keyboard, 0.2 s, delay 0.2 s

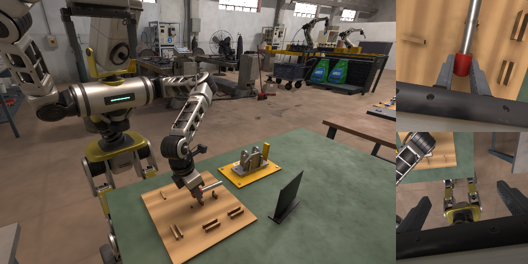R -202 44 478, 0 100 0, -78 0 -63, 110. L 2 473 505, 29 94 18, 52 0 -86, 25. Base. Camera 534, 1 44 90, 100 -2 0

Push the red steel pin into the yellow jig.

L> d12 r4 w21 x25
